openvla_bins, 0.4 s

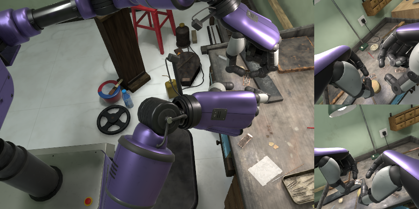R 268 -54 755, 42 -32 85, 90 25 -35, 14, tips 29 53 196, 30 112 198, 11 76 130, -18 70 115, -37 69 104. L 310 -101 794, 13 65 75, -94 -17 30, 2, tips 29 -61 196, 31 -99 199, 12 -79 110, -18 -75 98, -39 -73 89. Camera 808, -15 -57 -81

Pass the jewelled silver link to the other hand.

139 119 129 128 125 125 22 128 128 128 128 128 128 128 128 128 128 128 128 128 128 128 125 124 123 131 139 146 0 128 128 128 128 128 128 128 128 128 128 128 128 128 128 128
